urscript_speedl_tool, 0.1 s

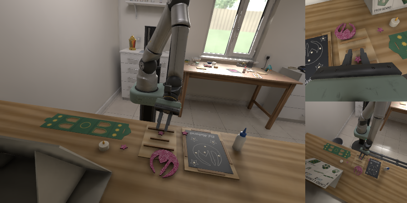R 68 374 483, -24 65 -72, -95 0 32, 25. Base. Camera 422, 3 46 89, 100 -7 0

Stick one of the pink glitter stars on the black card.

speedl(in_tool([-0.030, 0.010, 0.026, 0.00, 0.00, 0.00]), a=5)
rq_move(198)
set_base([0.000, 0.000, 0.00])
